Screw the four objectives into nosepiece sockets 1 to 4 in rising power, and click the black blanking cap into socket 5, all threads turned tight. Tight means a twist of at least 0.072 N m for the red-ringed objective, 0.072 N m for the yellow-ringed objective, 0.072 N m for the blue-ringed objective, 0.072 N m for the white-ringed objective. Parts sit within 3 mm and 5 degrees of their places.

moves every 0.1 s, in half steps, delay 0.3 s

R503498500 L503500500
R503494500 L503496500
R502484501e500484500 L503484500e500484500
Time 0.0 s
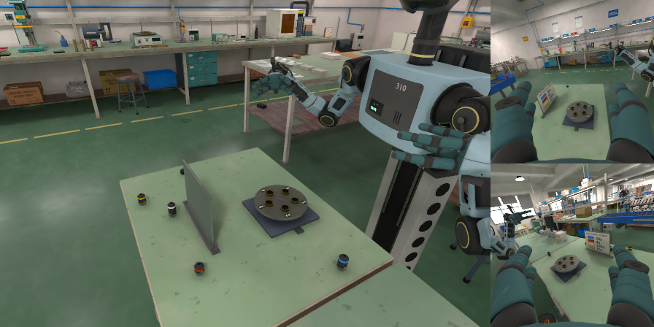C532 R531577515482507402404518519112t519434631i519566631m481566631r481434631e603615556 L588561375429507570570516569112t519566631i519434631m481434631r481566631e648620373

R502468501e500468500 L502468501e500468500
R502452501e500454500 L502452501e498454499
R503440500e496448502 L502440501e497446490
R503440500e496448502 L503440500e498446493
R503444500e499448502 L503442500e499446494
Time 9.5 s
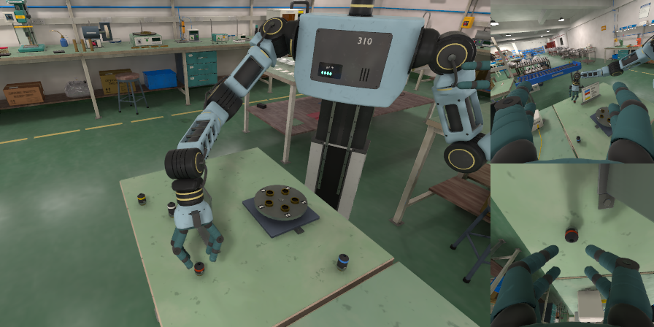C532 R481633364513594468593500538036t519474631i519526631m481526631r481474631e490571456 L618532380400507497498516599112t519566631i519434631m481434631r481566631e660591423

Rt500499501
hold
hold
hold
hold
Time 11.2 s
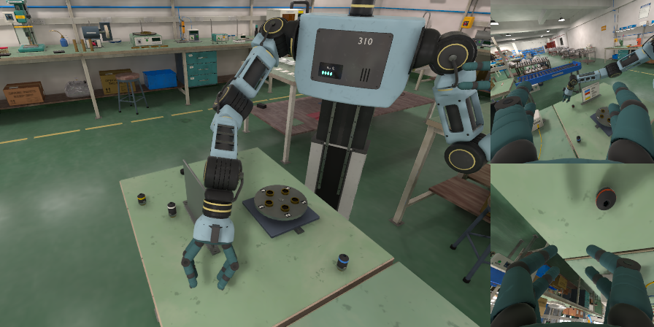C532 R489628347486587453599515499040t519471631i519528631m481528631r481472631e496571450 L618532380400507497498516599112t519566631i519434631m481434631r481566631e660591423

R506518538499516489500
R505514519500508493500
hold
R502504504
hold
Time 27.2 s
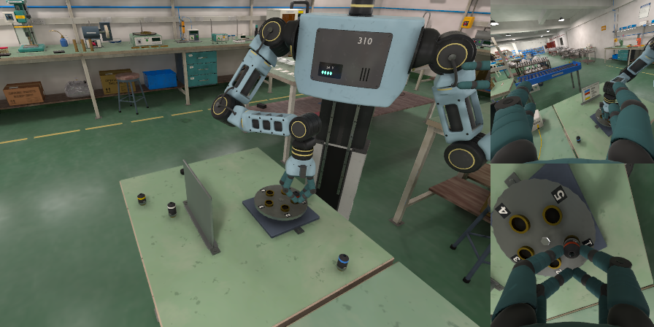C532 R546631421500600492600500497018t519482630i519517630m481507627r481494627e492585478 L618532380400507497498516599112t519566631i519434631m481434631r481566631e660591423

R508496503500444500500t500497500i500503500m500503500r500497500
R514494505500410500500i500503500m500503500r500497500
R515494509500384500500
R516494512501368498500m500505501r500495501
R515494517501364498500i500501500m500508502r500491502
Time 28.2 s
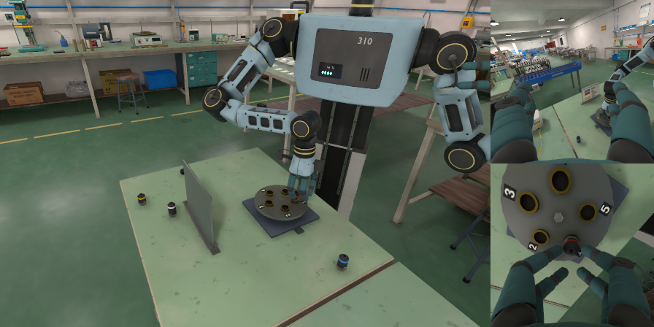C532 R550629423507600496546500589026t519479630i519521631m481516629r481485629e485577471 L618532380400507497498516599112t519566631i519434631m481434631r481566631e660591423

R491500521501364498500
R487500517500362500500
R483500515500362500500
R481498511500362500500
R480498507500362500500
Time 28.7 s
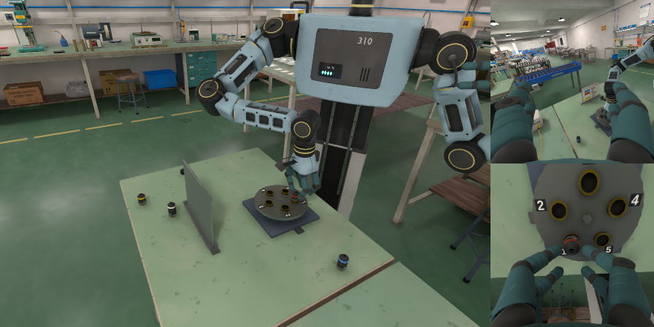C532 R550629428507600505446499584028t519478631i519522631m481522631r481478631e481569465 L618532380400507497498516599112t519566631i519434631m481434631r481566631e660591423

R480498503500362500500
R480500500500364500500
R481500495500364500500
R482500491500362500500
R484498488500362500500
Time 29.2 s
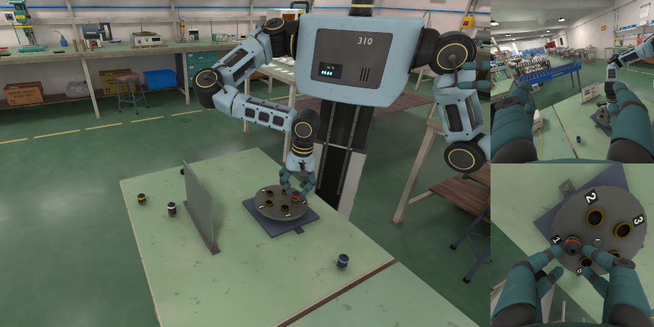C532 R546629430499600508400499494028t519478631i519522631m481522631r481478631e479561459 L618532380400507497498516599112t519566631i519434631m481434631r481566631e660591423

R488500486502362501500
R492502484502364501500
R496504482500364500500
R501504483500362500500
R503504482500370500500
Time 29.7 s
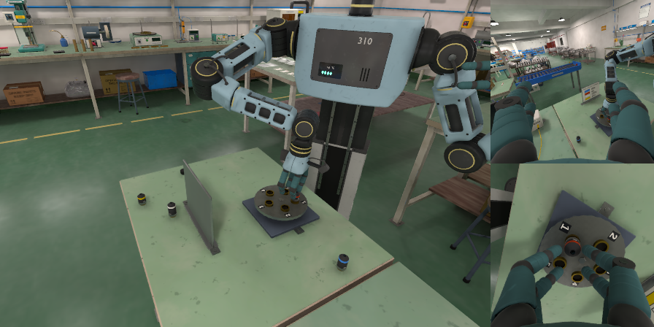C532 R542629427492600503456499410028t519478631i519522631m481522631r481478631e479552453 L618532380400507497498516599112t519566631i519434631m481434631r481566631e660591423

R503502490500410500500
R501500496500454500500
hold
hold
hold
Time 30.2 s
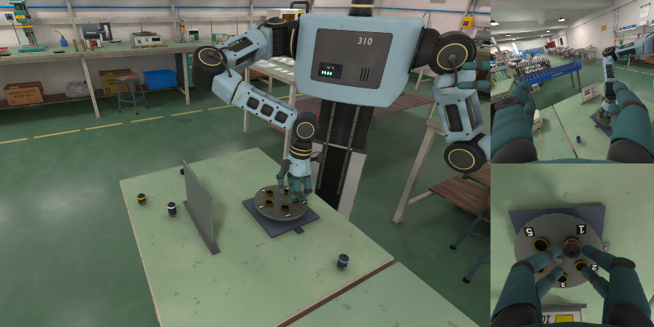C532 R542630423492600496545500411028t519478631i519522631m481522631r481478631e480545448 L618532380400507497498516599112t519566631i519434631m481434631r481566631e660591423

R500500503500508500500t500506500i500495500m500495500r500504500
R499500504500522500500
R497500510500560500500t500506500m500495500r500504500
R495500516500602500500t500500499i500501500m500495500r500504500
R496500522500630500500t500500499i500501500r500504500
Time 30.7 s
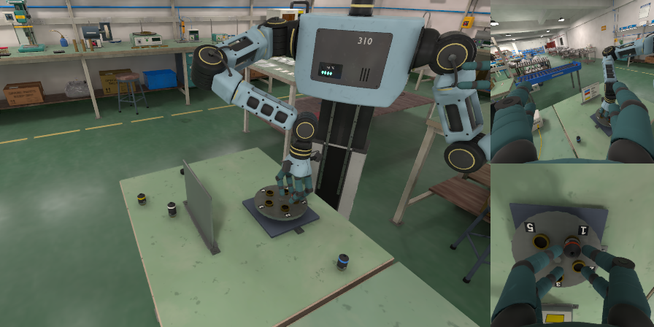C532 R542631423493600496553500415023t519480631i519520631m481520631r481480631e480544448 L618532380400507497498516599112t519566631i519434631m481434631r481566631e660591423

R500500523500640500500t500504499i500495499m500497499r500502500
R504500524500642500500t500509498i500489497m500492497r500507498
R509500522499644502500t500512496i500483494m500487494r500512495
R513500520499644502500t500512495i500482493m500487494r500513494
R515500517499642502500t500512496i500481493
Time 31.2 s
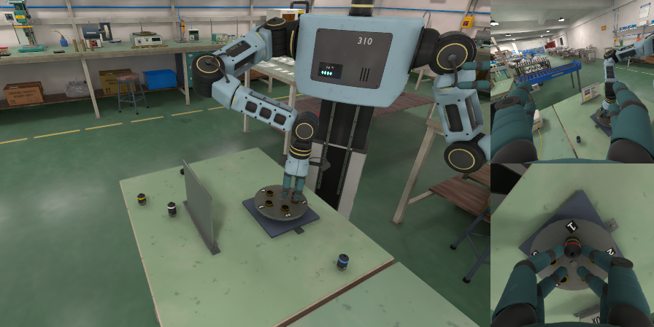C532 R542631426492600502474500403021t519482631i519519631m481514631r481485631e479550452 L618532380400507497498516599112t519566631i519434631m481434631r481566631e660591423

R516500512500642500500m500495498
R518500509500642500500r500505498
R519500505500644500500
R520500500500644500500
R518500496500642500500
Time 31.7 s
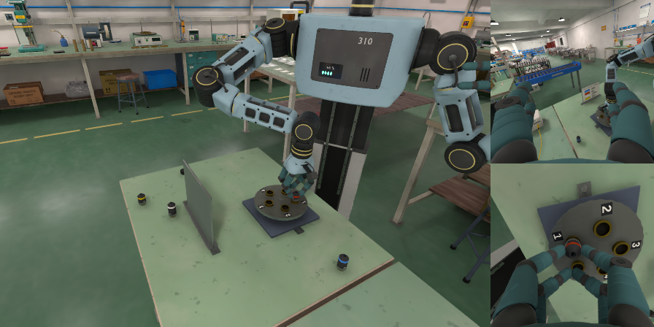C532 R545631429498600509402500479018t519484631i519519631m481505627r481493627e479559457 L618532380400507497498516599112t519566631i519434631m481434631r481566631e660591423

R516500492500642500500
R513500490500642500500
R511500486499644502500
R507500485499644502500
R505500484498642499500
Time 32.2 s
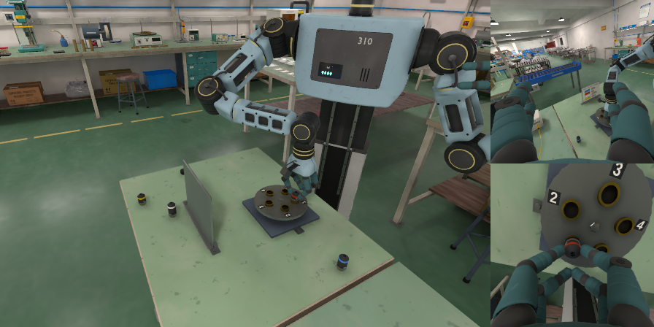C532 R549631428506600506437499578018t519484631i519518631m481505627r481493627e481568464 L618532380400507497498516599112t519566631i519434631m481434631r481566631e660591423

R499500484498642499500
R495500484498642499500
R491500485500644500500
R489500489500644500500
R486500492500644500500
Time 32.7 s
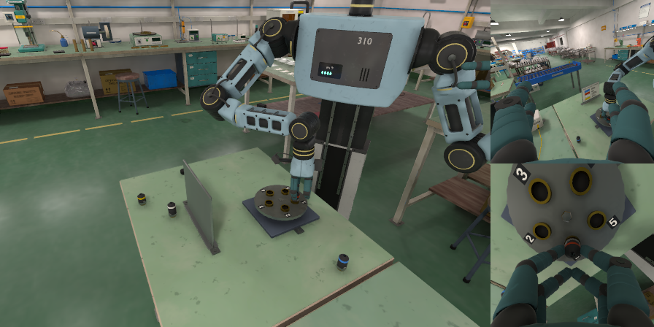C532 R550631423508600497540499592018t519484631i519518631m481505627r481493627e484576471 L617532380400507497498516599112t519566631i519434631m481434631r481566631e660591423

R484500495499634502500
R488500499497594500500
R496498499497548500500
hold
hold
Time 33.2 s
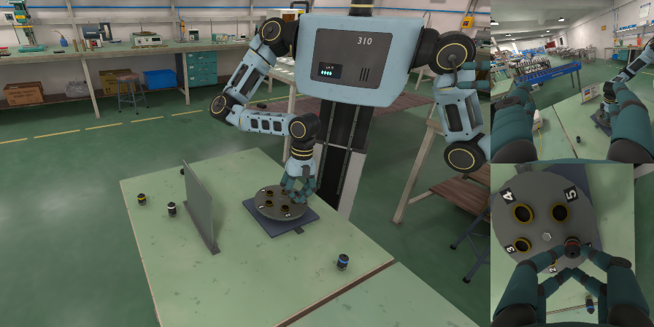C532 R546631421502600493598499518018t519484631i519518631m481505627r481493627e490584477 L617532380400507497498516599112t519566631i519434631m481434631r481566631e660591423

hold
R503498500500496500500t500509496i500487495m500496498r500504498
R503498500500492500500t500503499i500495499m500499500r500501500
R507496500498470499500t500499500i500501500m500501500r500499500
R512496501498442499500t500497500i500503500m500503500r500497500
R515494504498408499500t500496500i500505500m500505500r500495500
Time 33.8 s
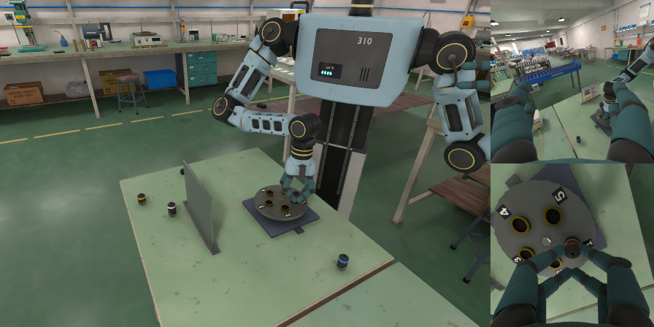C532 R546631421500600492600500496018t519483631i519518631m481505627r481493627e492586479 L617532380400507497498516599112t519566631i519434631m481434631r481566631e660591423

R517494508500382500500t500496500i500505500m500511502r500491502
R516494512500368500500i500502500m500512503r500490503
R513494515500364500500t500499500m500510503r500491503
R511496519500364500500m500507502
R507498520500362500500r500496501
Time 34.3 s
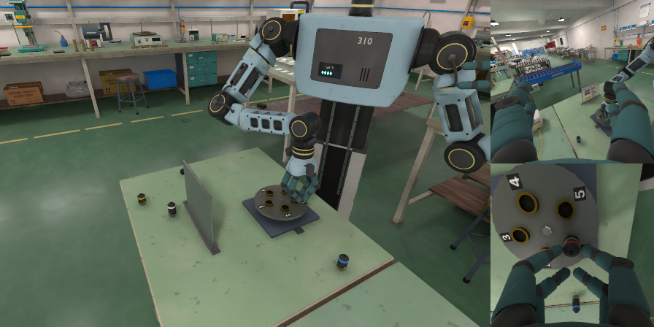C532 R548630421504600493590500544028t519478631i519522631m481510628r481488628e488582475 L618532380400507497498516599112t519566631i519434631m481434631r481566631e660591423

R503498522500362500500
R500498523501362498500
R496498522501364498500
R490500520500364500500
R487500517500362500500
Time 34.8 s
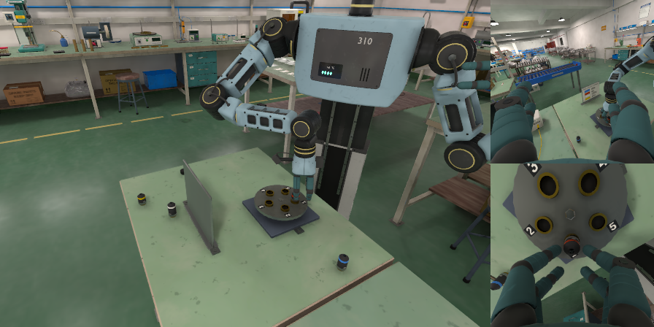C532 R551629425508600500506500600029t519477631i519523631m481521631r481479631e483574469 L618532380400507497498516599112t519566631i519434631m481434631r481566631e660591423

R483500515500362500500
R483500512500362500500m500501500
R480498510500362500500
R479498504500362500500
R478498499500364500500
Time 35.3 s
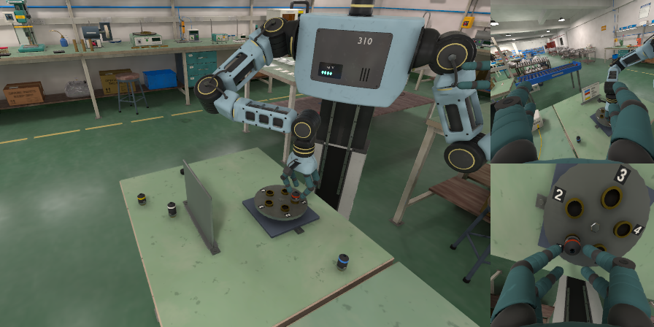C532 R548629429504600507416500554029t519477631i519523631m481521631r481478631e480566463 L618532380400507497498516599112t519566631i519434631m481434631r481566631e660591423

R479500494500364500500
R482500491500364500500
R486500489502362501500
R489500484502362501500
R493502482500362500500
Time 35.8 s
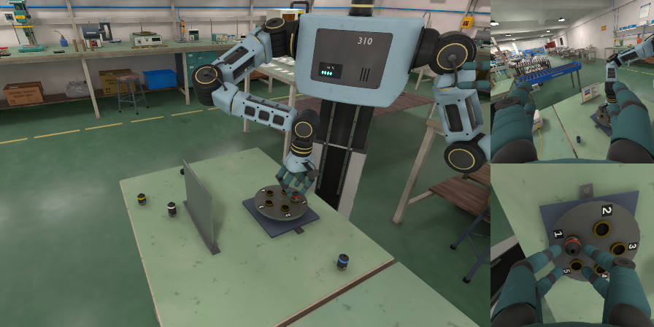C532 R544629429496600507411499454029t519477631i519523631m481522631r481478631e478558457 L618532380400507497498516599112t519566631i519434631m481434631r481566631e660591423

R496502482500362500500
R501504483500362500500
R502504484500370500500
R503504490500410500500
hold
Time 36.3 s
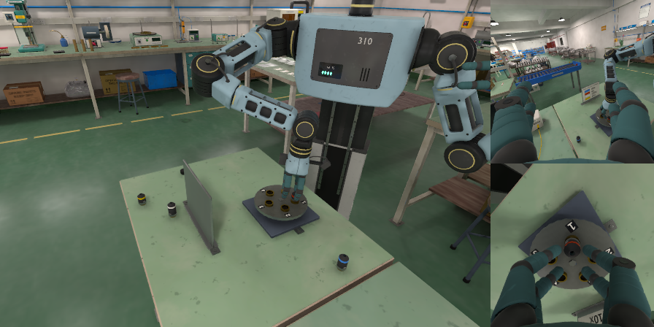C532 R542630425491600500497500400029t519477631i519523631m481522631r481478631e479549451 L618532380400507497498516599112t519566631i519434631m481434631r481566631e660591423

hold
R499498502500498500500
hold
hold
R500500503500508500500t500506499i500494499m500496500r500505500
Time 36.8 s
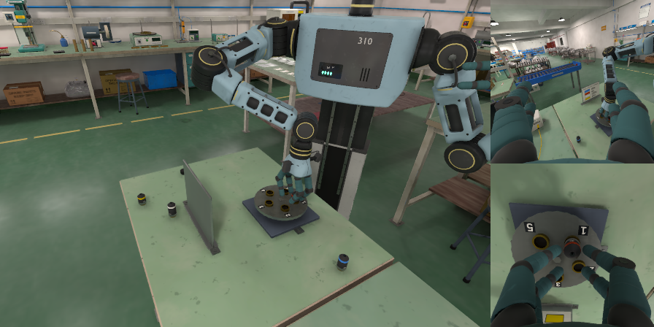C532 R542631423493600495555500417029t519477631i519523631m481522631r481478631e480545448 L618532380400507497498516599112t519566631i519434631m481434631r481566631e660591423

R499500504500520500500
R497500510500560500500t500506500i500494500
R495500516498602499500t500499500i500495500m500496500r500505500
R497500523498630499500t500499500i500501500m500496500
R500500526500640500500m500496500
R504500524500642500500t500506498i500493497m500496498r500505498
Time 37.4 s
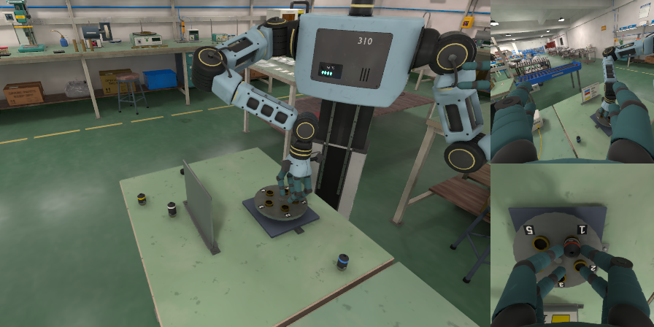C532 R542631423492600496543500410021t519481631i519519631m481519631r481482631e480546449 L618532380400507497498516599112t519566631i519434631m481434631r481566631e660591423

R509500522500644500500t500510497i500485495m500491496r500510496
R513500520500642500500t500512496i500481493m500487494r500514493
R515500517500642500500r500511495
R519500512500642500500i500481493m500494498
R521500509500644500500i500482493
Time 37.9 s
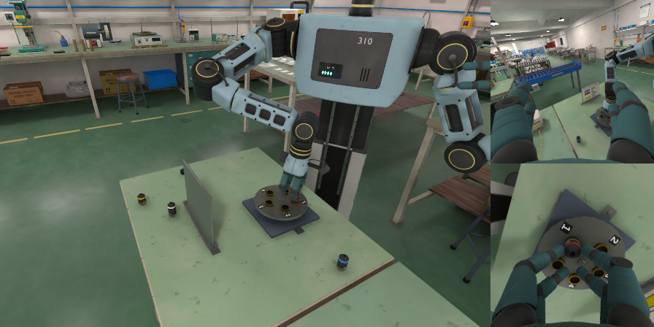C532 R542631428493600505444500417019t519483630i519518631m481513629r481489630e479554454 L618532380400507497498516599112t519566631i519434631m481434631r481566631e660591423

R519500505500644500500
R520500500500642500500
R519500495500642500500
R519498492500642500500
R514498488500642500500
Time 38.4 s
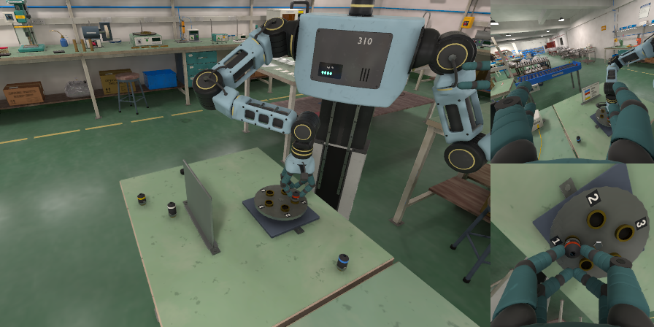C532 R546631429501600509401500513018t519483630i519518631m481507627r481495627e479563460 L618532380400507497498516599112t519566631i519434631m481434631r481566631e660591423

R511500486500642500500
R508500483500644500500
R503500482499644502500
R498498483497642500500
R495498484497642500500
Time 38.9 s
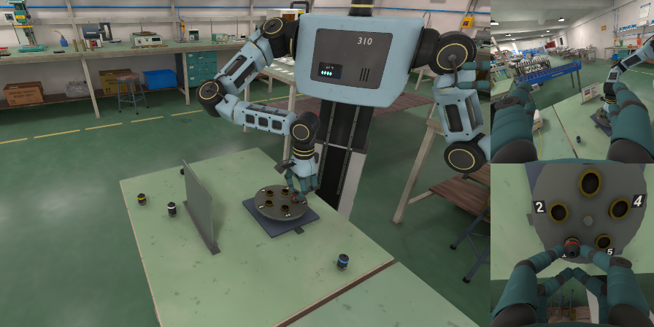C532 R550631427508600504465499594018t519483630i519517631m481507627r481495627e482572467 L617532380400507497498516599112t519566631i519434631m481434631r481566631e660591423

R491498485498642499500
R487498487500644500500
R483500492500644500500e521526521
R484500495499636502500e516516512
R487498497499594502500e506506505
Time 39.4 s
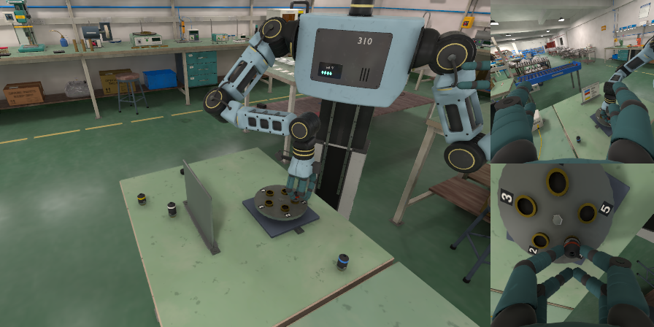C532 R549631422506600495568500574018t519483630i519517631m481507627r481495627e487580474 L618532380400507497498516599112t519566631i519434631m481434631r481566631e660591423

hold
R499498502498514499500
hold
hold
R502498501500498500500t500508498i500487496m500496499r500504499
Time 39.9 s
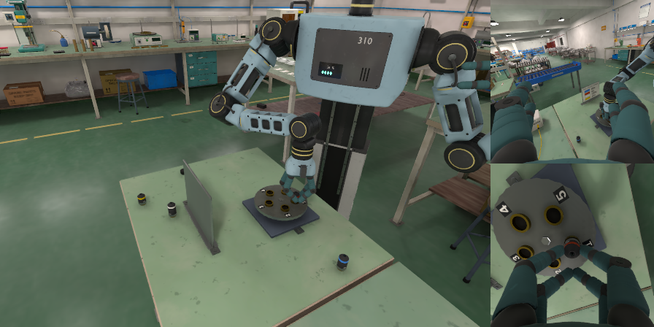C532 R546631421500600492600500498018t519483630i519517631m481507627r481495627e490584477 L618532380400507497498516599112t519566631i519434631m481434631r481566631e660591423

R502498501500492500500t500503500i500496499m500499500r500501500
R504496501500470500500t500499500i500501500m500501500r500499500
R509496502500442500500t500497500i500503500m500503500r500497500
R515494504500410500500t500496500i500504500m500504500r500496500
R517494508500384500500
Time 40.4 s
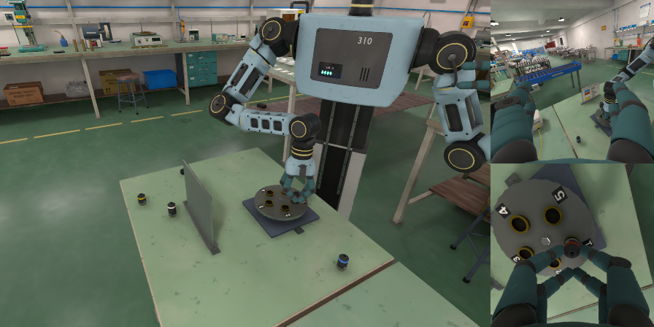C532 R546631421500600492600500497019t519482631i519517631m481507628r481494627e490583477 L617532380400507497498516599112t519566631i519434631m481434631r481566631e660591423

R516494512500370500500i500501500
R512496517500364500500t500501500i500501500m500507502r500492502
R510496520500362500500t500501500m500508503r500490503
R509498522500362500500m500508503r500490503
R503498522500362500500t500499500m500506502r500493502
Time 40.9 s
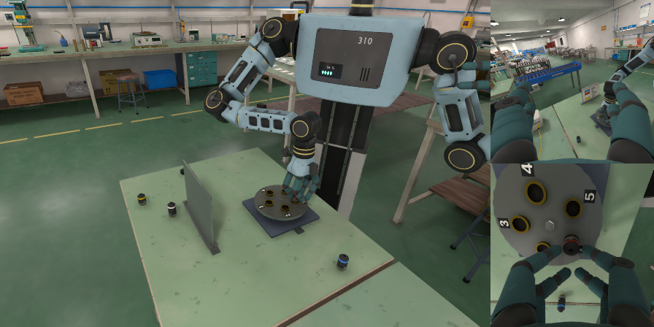C532 R549630422505600494579500562027t519478631i519521631m481511628r481490628e486578472 L618532380400507497498516599112t519566631i519434631m481434631r481566631e660591423

R499500522501364498500
R494500521501364498500
R491500521501362498500m500502500
R488498519500362500500r500499500
R485498516500362500500
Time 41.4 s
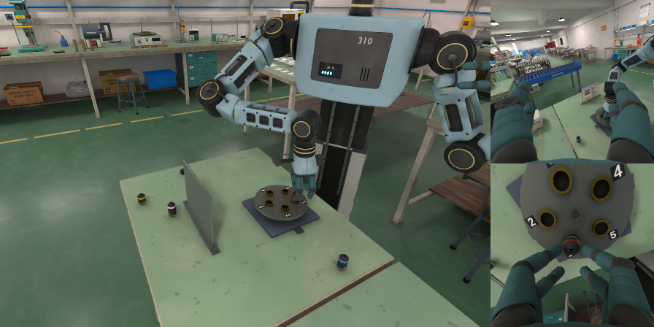C532 R550629426508600501485500599028t519478631i519522631m481520631r481480631e481571466 L618532380400507497498516599112t519566631i519434631m481434631r481566631e660591423

R481498511500362500500
R480498507500362500500
R478498503500364500500
R478500499500364500500
R481500495500364500500
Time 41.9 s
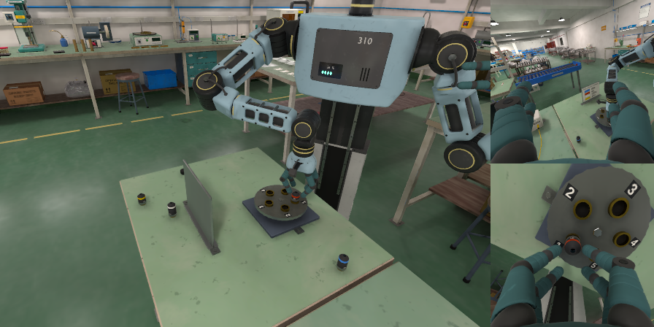C532 R548629430503600508406500535028t519478631i519522631m481522631r481478631e479563460 L618532380400507497498516599112t519566631i519434631m481434631r481566631e660591423

R483500492500362500500
R486498489500362500500
R488500486500362500500
R491502483500362500500
R496504482500362500500
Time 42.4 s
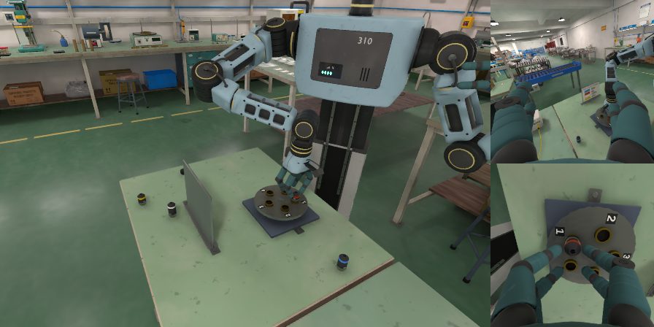C532 R543629429494600506423500436028t519478631i519522631m481522631r481478631e479554455 L618532380400507497498516599112t519566631i519434631m481434631r481566631e660591423

R502504481500364500500
R505504484500372500500
R504502488500410500500
R501502496500454500500
hold
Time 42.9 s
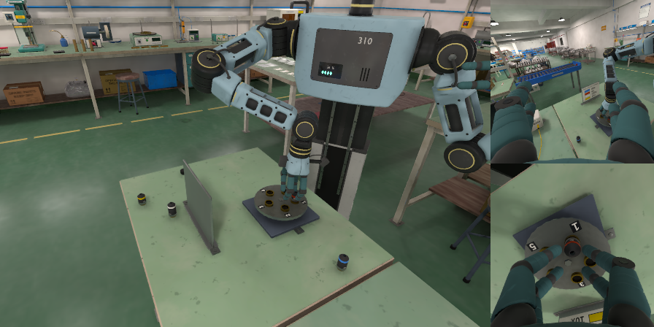C532 R542630424492600498518500402028t519478631i519522631m481522631r481478631e480546449 L618532380400507497498516599112t519566631i519434631m481434631r481566631e660591423

hold
hold
R499498504500508500500t500505500i500494500m500495500r500505500
R498498506500520500500
R497498510500560500500t500505500m500495500r500505500
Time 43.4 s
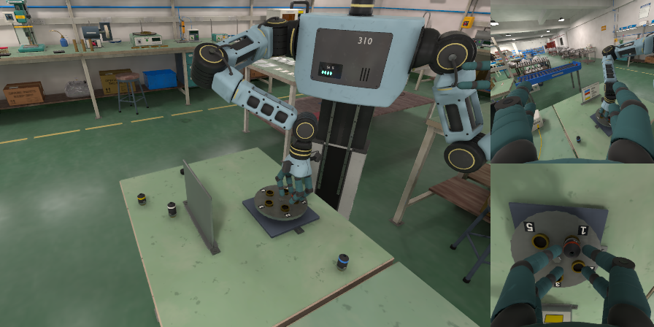C532 R542631423493600495555500417028t519478631i519522631m481522631r481478631e481543447 L618532380400507497498516599112t519566631i519434631m481434631r481566631e660591423

R497500518500602500500t500501500i500499500m500495500r500505500
R497500523500630500500t500503499i500494498m500496499r500504499
R499500524500640500500t500508497i500488495m500491496r500509496
R504500524500642500500t500511496i500482493m500486494r500513494
R509500522500642500500i500482493
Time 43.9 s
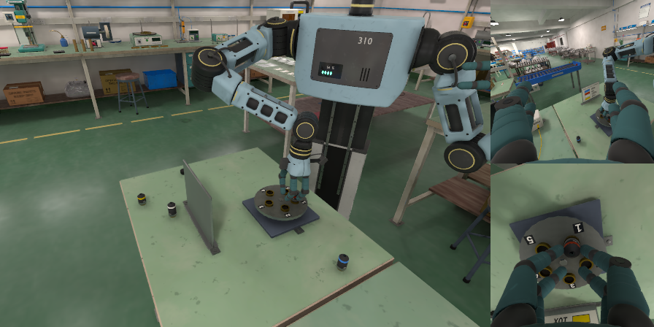C532 R542631424492600499517500401021t519481632i519519632m481516631r481484631e480545449 L618532380400507497498516599112t519566631i519434631m481434631r481566631e660591423

R513500520500642500500t500511497i500481493r500508497
R515500517500642500500t500511496
R519500512500644500500
R521500509500644500500t500510496
R522500504500644500500
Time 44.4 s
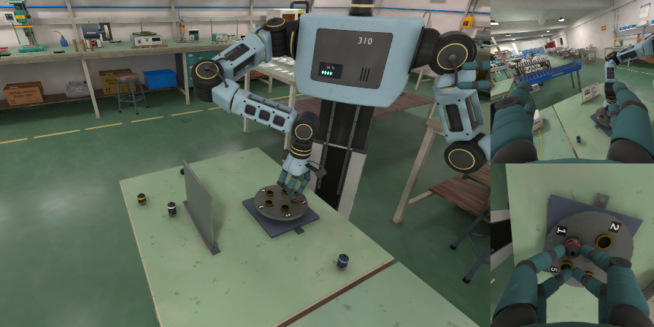C532 R543631429495600507420500439018t519484631i519518631m481506627r481494627e479555454 L618532380400507497498516599112t519566631i519434631m481434631r481566631e660591423

R520500500500642500500
R518500496500642500500
R516500492500642500500
R514500488500642500500
R512500484500642500500
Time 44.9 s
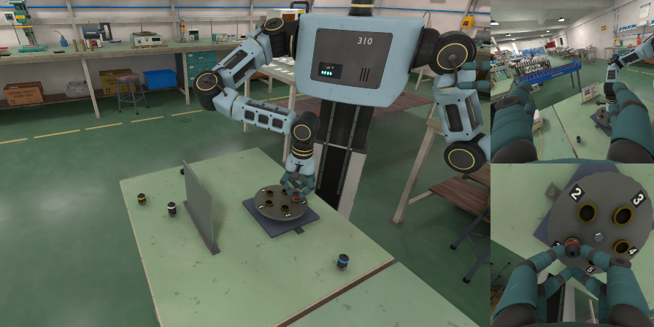C532 R548631429504600508410500544018t519483631i519518631m481506627r481494627e480564461 L617532380400507497498516599112t519566631i519434631m481434631r481566631e660591423

R508500483500642500500
R503500482499644502500
R499498482499644502500e516532525
R495498484497644500500
R489500484498642499500
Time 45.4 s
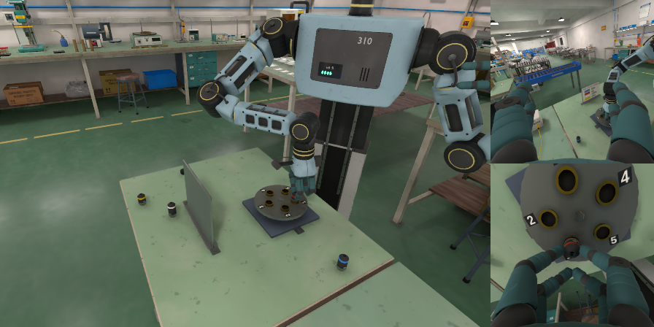C532 R550631426508600502487499599018t519483631i519517631m481506627r481494627e482572467 L617532380400507497498516599112t519566631i519434631m481434631r481566631e660591423

R487500487498642499500
R485498491500642500500
R482498494499636502500
R487500497499594502500
R493498500499548502500
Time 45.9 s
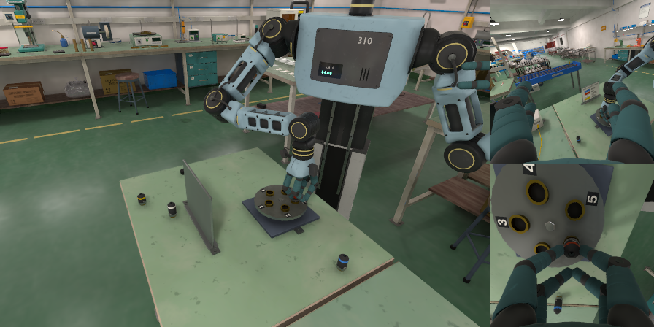C532 R548631421505600493588499548018t519482631i519517631m481506627r481494627e486579473 L618532380400507497498516599112t519566631i519434631m481434631r481566631e660591423

hold
hold
hold
R500498500498498499500t500509497i500487495m500496498r500504498
R502498501498492499500t500503499i500495498m500499499r500501499
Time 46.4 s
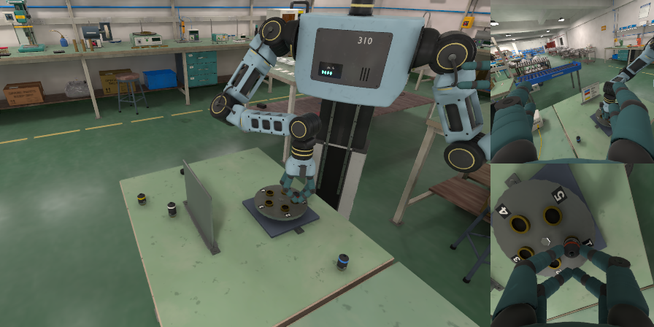C532 R546631421500600492600500497018t519482631i519517631m481506627r481494627e491584477 L618532380400507497498516599112t519566631i519434631m481434631r481566631e660591423

R504496501500470500500t500499500i500501500m500501500r500499500
R509496502500442500500t500497500i500503500m500503500r500497500
R514494505500408500500t500496500i500504500m500504500r500495500
R517494508500384500500m500504500
R517494513500370500500t500499500i500503500m500506501r500494501
R515494517500364500500m500508503r500492503
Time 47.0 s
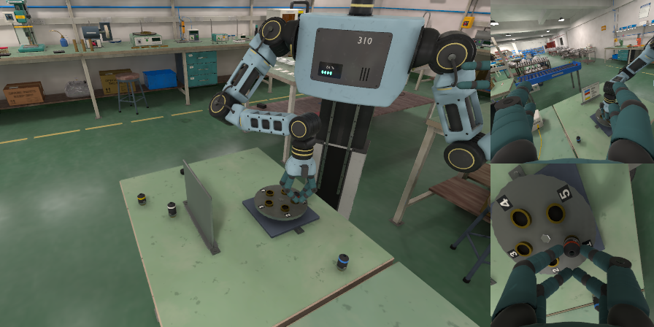C532 R546630421501600492599500512022t519481631i519519632m481508627r481492627e489583476 L617532380400507497498516599112t519566631i519434631m481434631r481566631e660591423

R510496520500362500500i500501500m500508503r500492503
R506498522500362500500m500507502r500493502
R503500522501364498500m500505501r500495501
R500500523501364498500m500504501
R494498521500362500500r500498501
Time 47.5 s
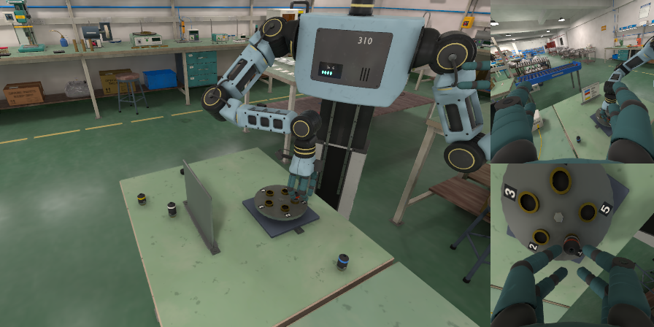C532 R550629423507600496546500589028t519478631i519522632m481516629r481484629e484576470 L618532380400507497498516599112t519566631i519434631m481434631r481566631e660591423

R490498520500362500500
R487498517500362500500
R485500516500362500500
R483500512500362500500
R481500508501362498500
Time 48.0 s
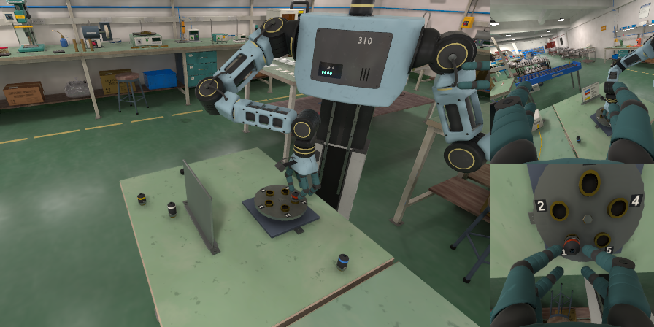C532 R550629428507600505446500584028t519478631i519522632m481522631r481479631e481568464 L618532380400507497498516599112t519566631i519434631m481434631r481566631e660591423

R479498504500364500500
R477498500500364500500
R479498494500364500500
R482500491500362500500
R487500487500362500500
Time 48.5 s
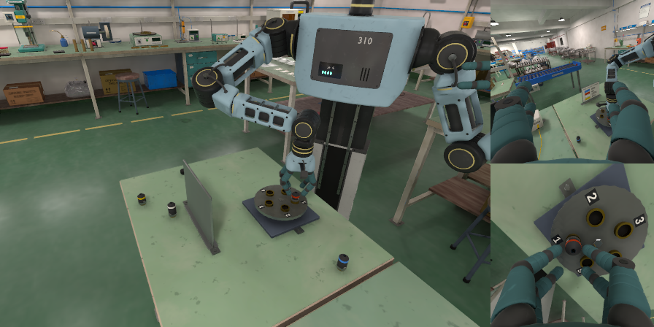C532 R546630430500600508400500504028t519478631i519522632m481522631r481478631e479560458 L618532380400507497498516599112t519566631i519434631m481434631r481566631e660591423

R488500486500362500500
R492502484500362500500
R496504482500362500500
R501506483500364500500
R502504484500372500500
